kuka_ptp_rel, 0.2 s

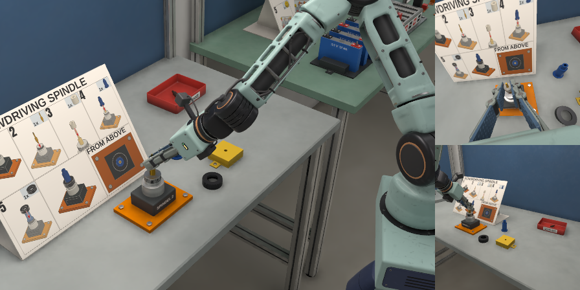R joints 53 46 67 124 -119 47 -74, 615 -40 145, 69 -17 -71, -24 -97 -1, 17. Torso joints 381. Camera 259 983 977, 16 -79 -59, -97 -22 3

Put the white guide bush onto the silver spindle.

PTP_REL {A1 0.06, A2 -0.04, A3 0.06, A4 0.07, A5 -0.02, A6 0.01, A7 0.04}
GRIP(50.0)
